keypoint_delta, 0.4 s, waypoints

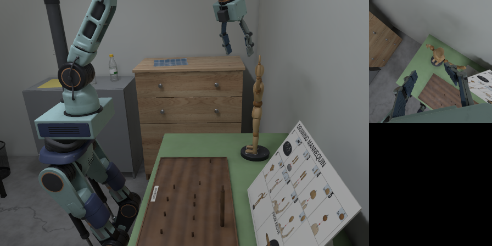R 192 184 1123, 26 94 22, 70 -2 -72, 85. Base. Camera 630, -2 38 92, 100 4 0

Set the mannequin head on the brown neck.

R453498506494499505501501499 B500500500
